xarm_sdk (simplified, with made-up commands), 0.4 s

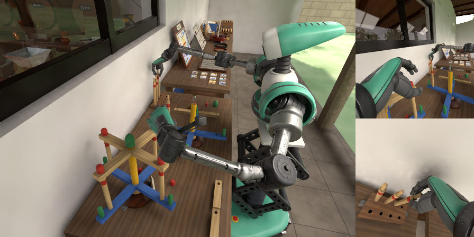R 737 -344 211, 0 0 -100, 98 -18 0, 10, tips 15 34 124, 23 60 125, 7 60 125, -10 40 60, -21 39 55. L 467 385 355, -1 -76 -65, -68 48 -56, 46, tips 15 -17 124, 24 -77 126, 6 -78 125, -10 -40 66, -22 -39 59. Base. Camera 317 978 774, 17 -81 -56, -98 -22 2
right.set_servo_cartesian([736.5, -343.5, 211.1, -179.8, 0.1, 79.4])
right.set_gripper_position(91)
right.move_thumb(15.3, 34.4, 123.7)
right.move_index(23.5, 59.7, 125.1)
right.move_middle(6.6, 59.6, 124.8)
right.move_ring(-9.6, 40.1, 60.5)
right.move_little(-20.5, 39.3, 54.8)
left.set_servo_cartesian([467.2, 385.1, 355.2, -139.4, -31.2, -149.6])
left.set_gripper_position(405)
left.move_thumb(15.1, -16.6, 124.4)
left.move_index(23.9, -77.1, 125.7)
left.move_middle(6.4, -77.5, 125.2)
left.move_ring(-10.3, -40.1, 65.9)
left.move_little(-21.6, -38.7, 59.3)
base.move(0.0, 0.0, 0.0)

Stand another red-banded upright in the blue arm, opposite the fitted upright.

right.set_servo_cartesian([736.2, -342.7, 219.0, -179.8, 0.1, 79.5])
right.set_gripper_position(0)
right.move_thumb(15.3, 40.4, 121.7)
right.move_index(22.5, 55.2, 123.6)
right.move_middle(5.6, 55.6, 122.8)
right.move_ring(-9.6, 40.7, 57.8)
right.move_little(-20.7, 39.9, 52.1)
left.set_servo_cartesian([467.1, 385.2, 355.2, -139.4, -31.2, -149.6])
left.set_gripper_position(403)
left.move_ring(-10.4, -40.3, 65.9)
left.move_little(-21.3, -38.4, 59.3)
base.move(-0.1, 0.0, 0.0)
